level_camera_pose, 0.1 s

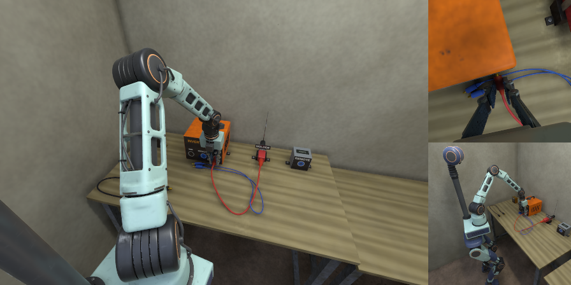R -5 643 712, 6 98 19, 96 0 -27, 20. Base. Camera 700, -1 60 80, 100 1 0
R499661428506598519596500473020 B500500500

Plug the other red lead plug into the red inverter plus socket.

R500661430506598520596500472000
